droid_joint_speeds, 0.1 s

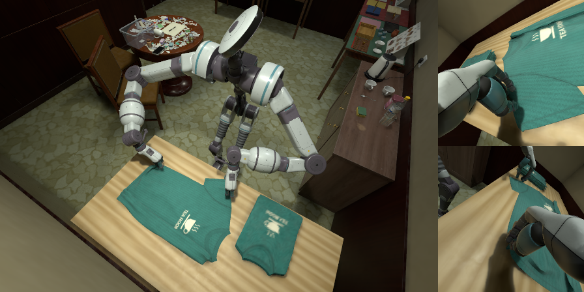R joints 71 63 -67 104 100 -59 -61, 590 -256 828, 0 -2 -100, 1 100 -2, 0, tips 13 56 150, 30 65 153, 6 74 156. L joints 52 56 -60 135 15 -100 96, 514 230 835, 0 1 -100, -85 -53 0, 28, tips 20 -35 153, 33 -84 157, 5 -83 156. Torso joints 486. Base. Camera 985 370 2012, -51 -24 -83, -49 87 5

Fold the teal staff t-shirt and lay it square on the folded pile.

[0.00, 0.00, 0.00, 0.00, 0.00, 0.00, 0.00, 1.00, 0.000, 0.000, 0.000, 0.000, 0.000, 0.000, 0.000, 0.000, 0.000, -0.01, -0.01, 0.00, 0.01, -0.01, -0.02, 0.01, 0.48, 0.000, 0.000, 0.000, -0.002, -0.030, 0.001, 0.001, -0.014, 0.001, 0.000, 0.000, 0.000, 0.00]
